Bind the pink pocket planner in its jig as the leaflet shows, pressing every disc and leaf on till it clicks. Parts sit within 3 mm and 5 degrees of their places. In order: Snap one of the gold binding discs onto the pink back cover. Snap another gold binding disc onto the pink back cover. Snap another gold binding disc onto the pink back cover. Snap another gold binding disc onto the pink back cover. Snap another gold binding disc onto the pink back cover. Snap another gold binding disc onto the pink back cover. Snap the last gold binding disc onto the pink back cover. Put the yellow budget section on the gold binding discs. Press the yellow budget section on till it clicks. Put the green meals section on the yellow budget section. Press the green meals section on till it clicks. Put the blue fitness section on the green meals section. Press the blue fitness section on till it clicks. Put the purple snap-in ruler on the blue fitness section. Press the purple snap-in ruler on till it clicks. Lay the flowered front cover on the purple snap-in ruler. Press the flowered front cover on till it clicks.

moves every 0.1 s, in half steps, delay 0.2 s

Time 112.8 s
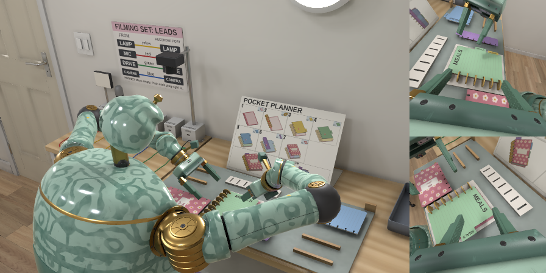C528 R527712542466575557585500552064e553646443 L489708550567562459447501415110e385653588

R560498508495536497500
R561500505495536497500
R561500505495536497500
R559498504495536497500
R559498504493536498500e491480516
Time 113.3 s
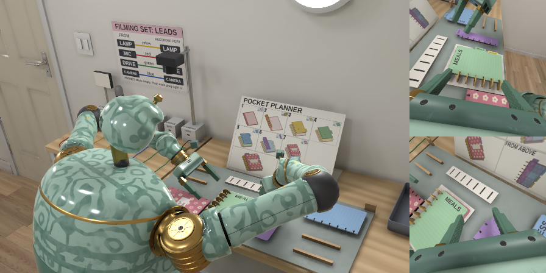C528 R542712543485578561597500524064e552640444 L489708550567562459447501415110e385653588

R559498504493536498500e494490511
R561498502493536498500e497500511
R562498504494536500500e498506513
R559498504494536500500e496506517
R559498504494536500500e498512515
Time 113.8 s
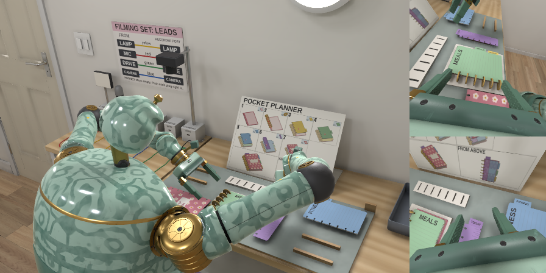C528 R559711545506582558600500490064e550636447 L489709550567562459447501415110e385653588

R558496502494536500500e497514518
R557500501494536502500
R558498502494536502500
R561504502496530501500
R565510504497524500500
